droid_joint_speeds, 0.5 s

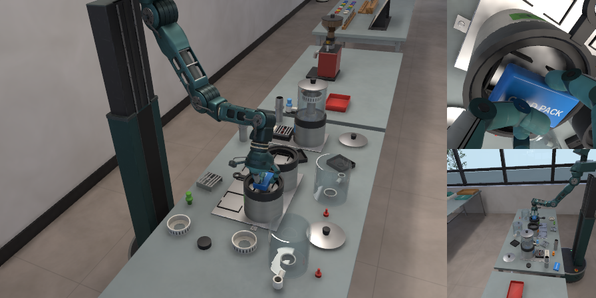R joints 18 29 67 -25 -88 -108, 519 -157 156, 0 23 -97, 2 97 23, 43, tips 0 19 124, 31 18 153, -31 18 153. Torso joints 811. Base. Camera 880 -1210 1008, -37 76 -54, 91 40 -5

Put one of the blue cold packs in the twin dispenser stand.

[-0.02, -0.21, 0.26, -0.05, 0.20, 0.11, 0.81, 0.000, 0.000, 0.000, 0.000, 0.000, 0.000, 0.000, 0.000, 0.000, 0.000, 0.000, 0.000, 0.000]
